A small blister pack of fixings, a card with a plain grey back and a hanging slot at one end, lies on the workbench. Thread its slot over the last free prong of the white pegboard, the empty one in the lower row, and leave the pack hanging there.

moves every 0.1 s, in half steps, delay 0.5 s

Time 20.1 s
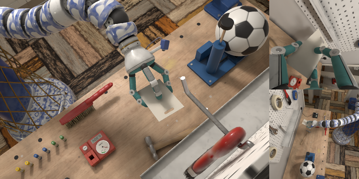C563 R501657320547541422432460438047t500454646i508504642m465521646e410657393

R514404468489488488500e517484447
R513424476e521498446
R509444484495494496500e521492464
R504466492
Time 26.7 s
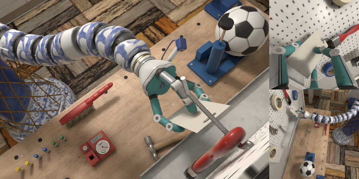C563 R516619293558480421423454455047t500455646i508504642m465520646e420666368

R506502491489500491500
R507502493487498492500
R506500491487498492500
R504502492490498492500
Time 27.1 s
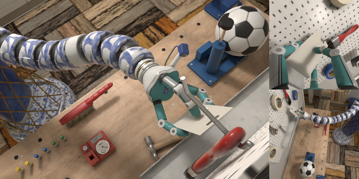C563 R518620292557473423421455457047t500455646i508504642m465520646e421670366

R503500493490500492500
R502498499
hold
hold
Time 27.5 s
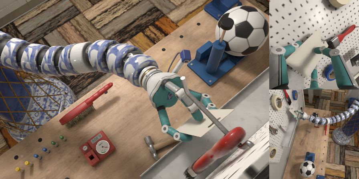C563 R519621290555465425419457461047t500455646i508504642m465521646e423674362

R498498504
hold
Rt500508499m509491497
Rt500503500m504495499
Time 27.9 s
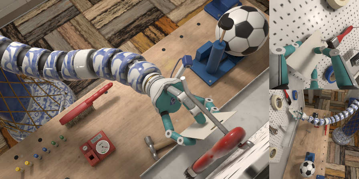C563 R520621288554458427417458463047t500455646i508504642m465521646e424676359

Rt500499500m499500500
Rt500497500i502501500m497501500
Rt500496500i504503500m496501500
Rt500488500i521512503m489505500
Rt500478500i538522506m478512500
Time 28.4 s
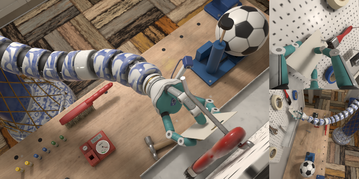C563 R520621288554458427417458463047t500455646i508504642m465521646e424676359

Rt500483500i538522504m483510500
Rt500495500i527516501m492505500
Rt500505500i513508499m501499500
Ri506504499
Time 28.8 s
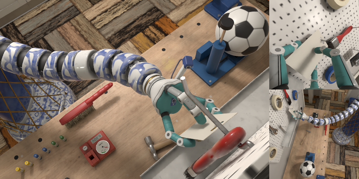C563 R520621288554458427417458463054t500450646i510506642m462523646e424676359

R494500509t500498500i508504500m497501500
R489502515m496502500
R478506528504500502500
R467506537506500505500
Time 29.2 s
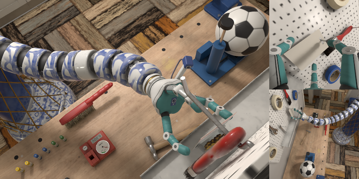C563 R520621288554458427417458463108t500433646i547527647m444533646e424676359

R457506550511500509500
R450508561515502511500i500501500
R442510574520500515500
R437510581521502517500
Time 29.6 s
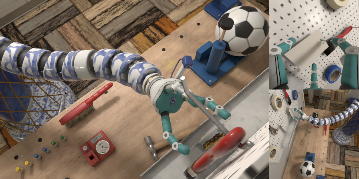C563 R520622289554458427417458463114t500434647i557532647m444532647e423677360

R437504581521500517500
R442504577519502516500
R450500564516502513500
R459498550514502510500
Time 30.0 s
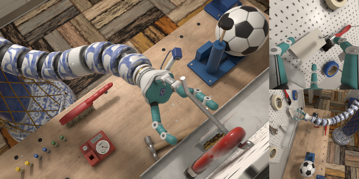C563 R514624296556465425420456460117t500433647i558533647m442533647e418682364

R472496534509502506500
R484498519
hold
hold
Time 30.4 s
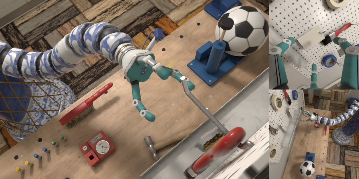C563 R503626310560482422425453454117t500433647i558534647m442533647e413685373

hold
hold
hold
hold
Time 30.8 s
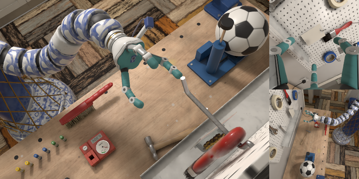C563 R499626316560488421426453451117t500433647i558534647m442533647e412684377

hold
hold
hold
hold
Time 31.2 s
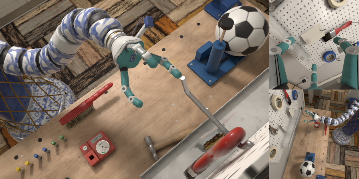C563 R499626315560488421426453452117t500433647i558534647m442533647e412684377

hold
hold
hold
hold
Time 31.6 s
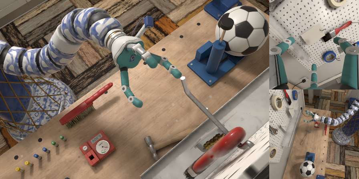C563 R499626315559488421426453452117t500433647i558534647m442533647e412684377

done
